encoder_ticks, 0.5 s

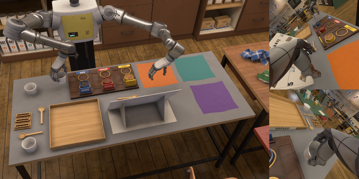R joints 111 49 -107 129 -101 90 -27, 450 -175 922, 1 0 -100, 60 -80 0, 61, tips 12 9 134, 25 83 135, 6 89 135, -12 86 131. L joints 48 69 -21 81 111 -97 -62, 617 455 968, 0 0 -100, -8 100 0, 79, tips 11 -3 134, 25 -98 136, 7 -99 135, -11 -99 132. Torso joints 644. Base. Camera 1811 -69 2231, -64 20 -74, 26 97 3
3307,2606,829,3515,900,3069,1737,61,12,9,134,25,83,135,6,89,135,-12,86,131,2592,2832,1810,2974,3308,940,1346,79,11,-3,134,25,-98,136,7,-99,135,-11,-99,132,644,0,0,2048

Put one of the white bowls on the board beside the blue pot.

3321,2425,896,3441,1031,3111,1877,46,12,33,132,23,72,133,6,81,134,-11,82,130,2591,2833,1810,2976,3308,941,1347,79,11,-3,134,25,-99,136,7,-100,135,-11,-99,132,645,0,0,2048
